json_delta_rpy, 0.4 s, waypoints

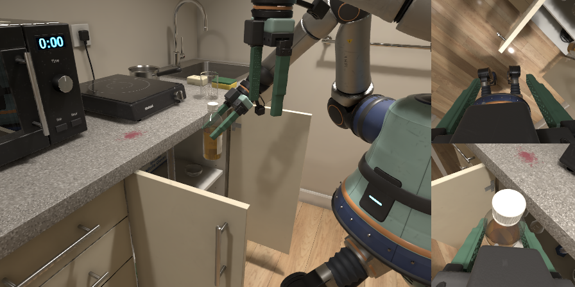R 420 -349 912, 74 7 -67, 9 -100 0, 54. L 408 -56 1088, 0 0 -100, 0 -100 0, 80. Camera 649 409 1244, -28 -86 -42, -95 30 2

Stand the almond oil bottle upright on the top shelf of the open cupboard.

{"right": {"position": {"x": 0.4, "y": 0.2, "z": -88.0}, "rotation": {"roll": -0.1, "pitch": 0.0, "yaw": 0.0}, "grip": 0.56}, "left": {"position": {"x": -0.2, "y": -0.1, "z": -88.7}}}
